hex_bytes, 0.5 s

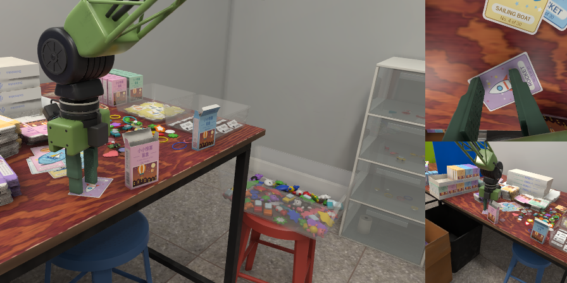R -212 340 618, -1 100 0, 32 0 95, 33. Camera 340, 3 35 94, 100 -7 0

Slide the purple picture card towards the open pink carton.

6C36D57FF80780440EABE
